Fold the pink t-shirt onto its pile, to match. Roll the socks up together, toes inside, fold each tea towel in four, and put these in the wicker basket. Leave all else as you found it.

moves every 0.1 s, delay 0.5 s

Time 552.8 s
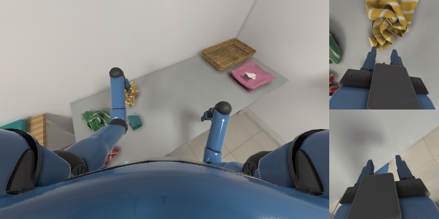C560 R574681333501598518600500499060e554653252 L425673390493598519588497548040e438635302 E500560

L519511503496512503500
L517513502495512503500
L516515502495513503500
L512516502496514503500
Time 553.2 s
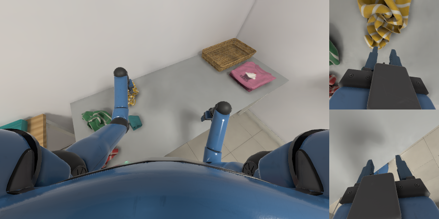C560 R574681333501598518600500499060e554653252 L431675391492598516592501539034e442634304 E500560

L507518501496513503500
L503520500497508502500
L500521500499504501500
L498522500
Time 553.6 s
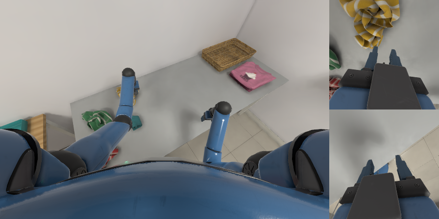C560 R574681333501598518600500499060e554653252 L440681393489599511598508518034e445632307 E500560

L497522499
L496521499
L494520499
L489517500
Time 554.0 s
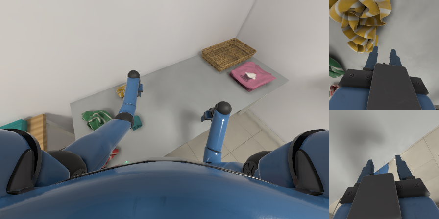C560 R574681333500598518600500499060e554653252 L442689393487599508599512505034e447630308 E500560

L485514499
L483509499
L484505499
L488502499
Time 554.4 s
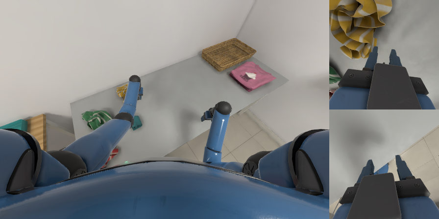C560 R574681333500598518600500499060e554653252 L440700393487599508599512504034e446630309 E500560

L492501499
hold
hold
hold
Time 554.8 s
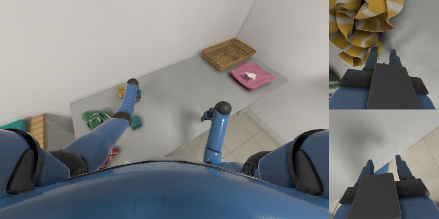C560 R574681333500598518600500499060e554653252 L433705392487599508599512504034e443629310 E500560

hold
L495500502
L491501504500499500500
L493501503
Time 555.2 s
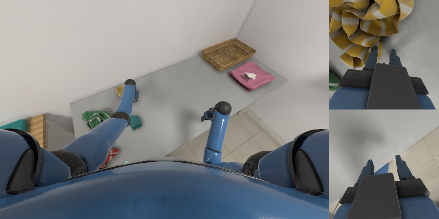C560 R574681333500598518600500499060e554653252 L431705392487599508599512504034e442629309 E500560

hold
hold
hold
hold
hold
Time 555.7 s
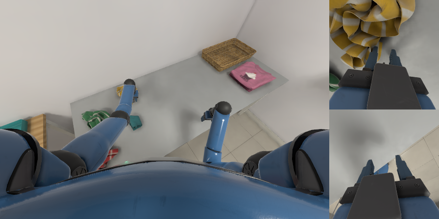C560 R574681333500598518600500499060e554653252 L429705393487599508599512505034e441628311 E500560

hold
L499502500
L499504500
L500504500
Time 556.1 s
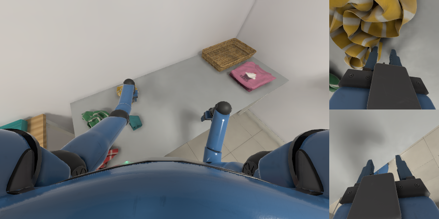C560 R574681333500598518600500499060e554653252 L429705393487599508599512505034e441628311 E500560

L500503500
L499504500
hold
hold
L500504500
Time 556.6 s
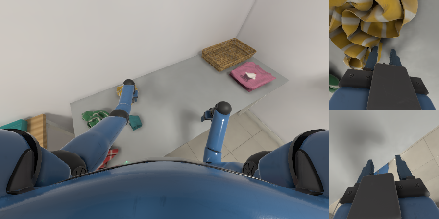C560 R574681333500598518600500499060e554653252 L429706393487599508599512505034e441627312 E500560

hold
hold
L500504500500500501497
hold
hold
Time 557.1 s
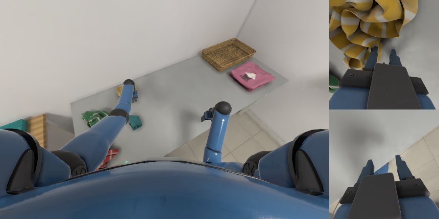C560 R574681334500598518600500499060e554653252 L429706394488599508599512505034e440627313 E500560

L499504500500500500500
L498504500500500500497
hold
L498503500500500501497
hold
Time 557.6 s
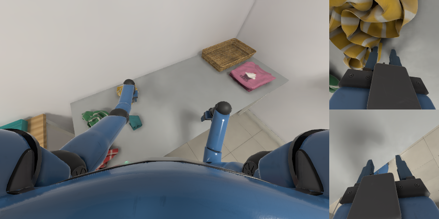C560 R574681334500598518600500499060e554653252 L429707394488599508599512505031e441627313 E500560

L498503500500500501497
hold
L498503500501500501497
hold
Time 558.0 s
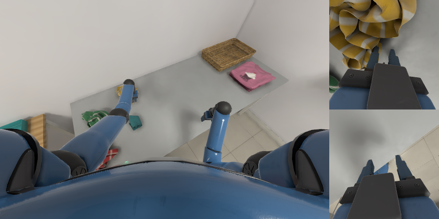C560 R574681334500598518600500499060e553653252 L429707394488599508599511505026e440626313 E500560

L498503500500500501497
hold
L497503499500500501497
hold
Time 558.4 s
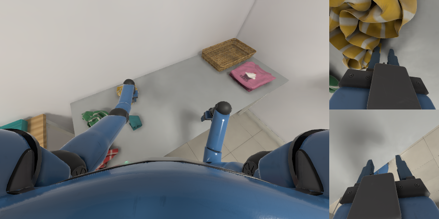C560 R574681334500598518600500499060e553653252 L429707394488599508599512505021e440627313 E500560

L498503500500500501497
hold
L498502500500500501497
hold
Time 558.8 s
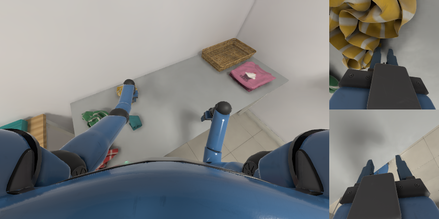C560 R574681334500598518600500499060e553653252 L429707394488599508599512505017e440627313 E500560

L498502500500500500497
hold
L499502499500500500497
hold
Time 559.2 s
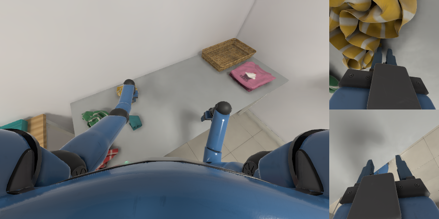C560 R574681334500598518600500499060e553653252 L429707394488599508599512505013e440626313 E500560

L500502500500500501497
L500503500
L500503500
hold
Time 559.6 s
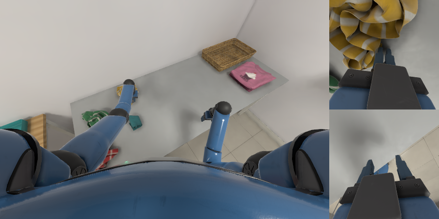C560 R574681334500598518600500499060e554653252 L429707394488599508599512505004e440627313 E500560

hold
hold
hold
L500501500
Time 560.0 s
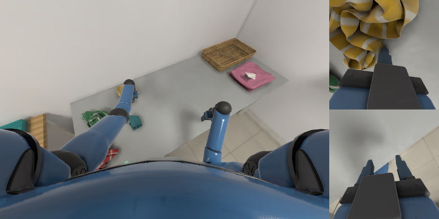C560 R574681334500598518600500499060e554653252 L428707394487599508599513505000e440626313 E500560

L500499500
L500498500
hold
hold
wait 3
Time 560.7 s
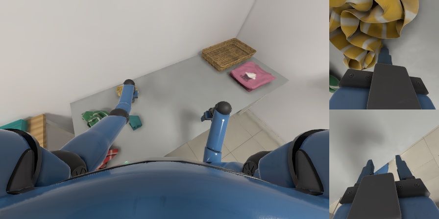C560 R574681333500598517600500499060e554653252 L429707393487599508599513505000e441627312 E500560

L500496500
L500492500
L500493499
hold
hold
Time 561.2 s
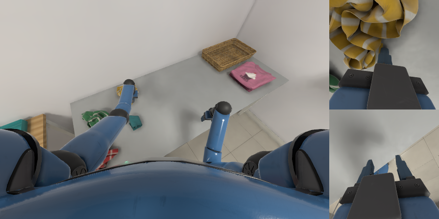C560 R574681333500598518600500499060e554653252 L429707393487599508599513505000e441627312 E500560

hold
hold
hold
L498500500499500498527
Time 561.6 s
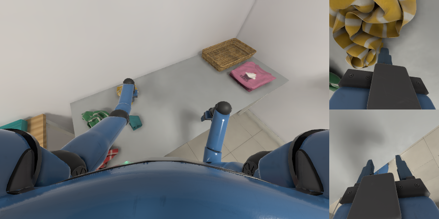C560 R574681333500598518600500499060e554653252 L429704393487599508599513505000e441628311 E500560

L496500500497500497500
L494500501495500496500
L495500501495500496500
L497502500496500497500
L499504499
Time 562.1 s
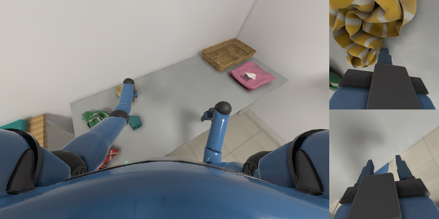C560 R574681333500598518600500499060e554653252 L428704393487599508599512505000e440627312 E500560

L500502499
hold
hold
hold
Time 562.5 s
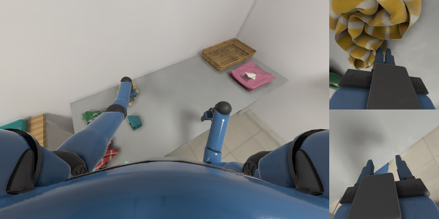C560 R574681333501598518600500499060e554653252 L426705394493600501600507504023e438620318 E500560

L501500500500502499504
L502499500500505499500
L502498499499508499500
L503498498499511499500
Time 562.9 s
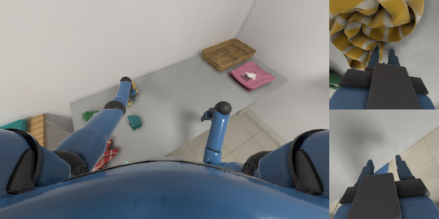C560 R574681333500598518600500499060e554653252 L426706393494600500600506504027e437619319 E500560

L504497498499515499500
L504498497499517498500
L502498499500518498500
L501499499500518499500
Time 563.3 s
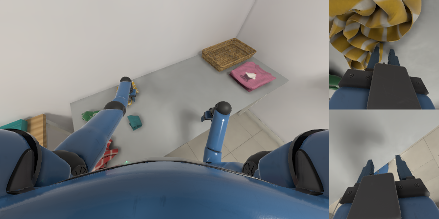C560 R574681333500598518600500499060e554653252 L427705393495600500600505495031e437619319 E500560

L500500500499518499500
L500500500499518499500
L500499500500517500500
L500499500500517500500
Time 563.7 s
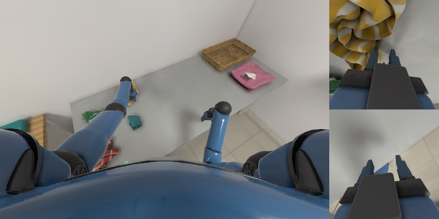C560 R574681333500598518600500499060e554653252 L428704393497600500596503473031e438622317 E500560

L500499500500518499500
L500499500500518499500
L500500499500518499500
L500500499500518499500
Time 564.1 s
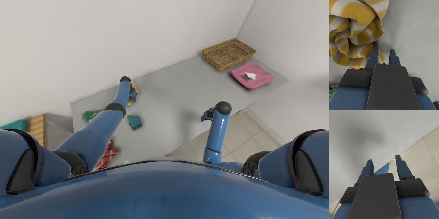C560 R574681333500598518600500499060e554653252 L428704392498600500585502448031e437621317 E500560

L499500500499518499500
L499500500499517500500
L499499500500517500500
L499500499500518500500
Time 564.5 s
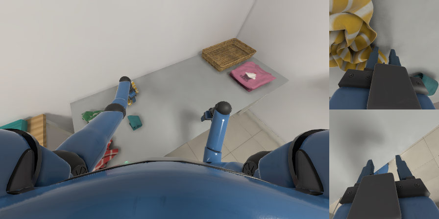C560 R574681333500598518600500499060e554653252 L429704393499600500568501426031e437622317 E500560

L496500500500518500500
L493501500500517500500
L493501499500515500500
L494502499500513500500
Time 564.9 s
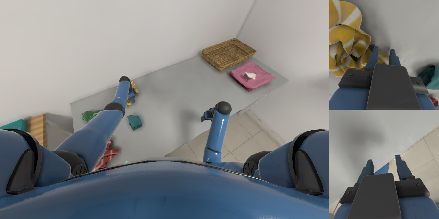C560 R574681333500598518600500499060e554653252 L428704392500600499542499409031e437621317 E500560

L496501499500510500500
L497500500500506500500
L498500499500503500500
hold
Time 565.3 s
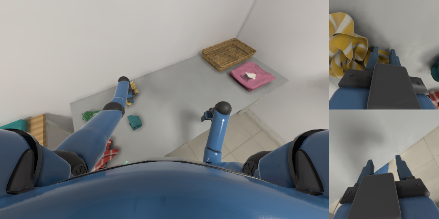C560 R574681333500598518600500499060e554653252 L426705392500600499521499402031e436620318 E500560

hold
L500500500
hold
L500501500
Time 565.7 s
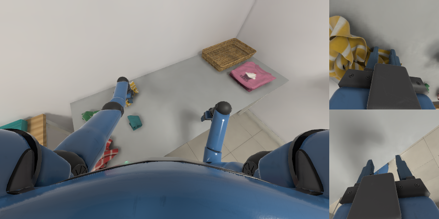C560 R574681333500598518600500499060e554653252 L424705392500600499510499401031e435620318 E500560

L500503500
L500504500
L500504500
L500503500
L500503500
L500504499
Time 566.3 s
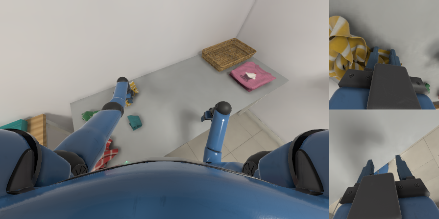C560 R574681333500598518600500499060e554653252 L424706392500600499510499401031e435619318 E500560

hold
hold
L500504499500500499497
hold
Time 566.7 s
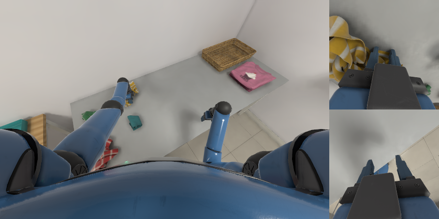C560 R574681334500598518600500499060e554653252 L424707393500600500510500401031e434618320 E500560

hold
L501503498
L501503498498500500497
hold
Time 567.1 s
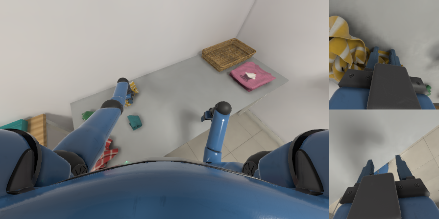C560 R574681334500598518600500499060e554653252 L424707393500600500510500401030e434618320 E500560

L500503497499500499497
hold
L500504497499500500497
L500504497499500500500
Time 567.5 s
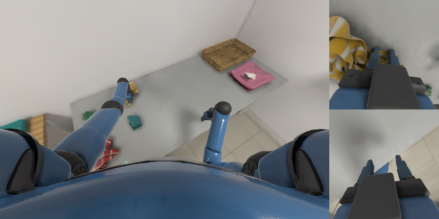C560 R574681334500598518600500499060e554653252 L424707393500600501510501401025e435618320 E500560

L501503497499500499497
hold
L500504497499500500497
hold
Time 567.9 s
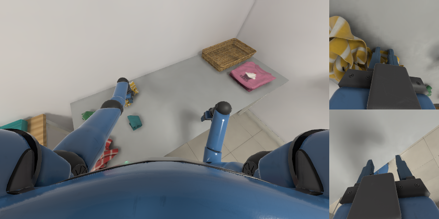C560 R574681334500598518600500499060e554653252 L424707393499600500510500401019e434618320 E500560

L500503497499500499497
hold
L500504497499500500497
hold
